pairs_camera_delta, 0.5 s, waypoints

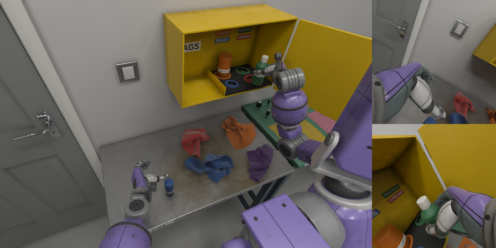R 319 -229 838, -50 -18 84, 83 -38 41, 41, tips 14 18 124, 20 73 125, 4 74 125, -13 72 122. L -113 170 752, 52 -12 85, 79 44 -42, 80, tips 15 1 125, 21 -94 125, 4 -94 125, -13 -95 122. Base. Camera 824, 2 -71 -70

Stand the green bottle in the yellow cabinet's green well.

R: position x=+8 y=-14 z=+14 rotation rx=+0.3 ry=+0.5 rz=+0.7 grip=-15 thumb thumb_x=+1 thumb_y=+27 thumb_z=-7 index index_x=+0 index_y=-15 index_z=-3 middle middle_x=+0 middle_y=-9 middle_z=-2 ring ring_x=+0 ring_y=-4 ring_z=-1 | L: position x=+1 y=+0 z=+0 grip=+1 thumb thumb_x=+0 thumb_y=+0 thumb_z=+0 middle middle_x=+0 middle_y=+0 middle_z=+0 ring ring_x=+0 ring_y=+0 ring_z=+0 | base forward=-1 left=+0 turn_left=+0.0
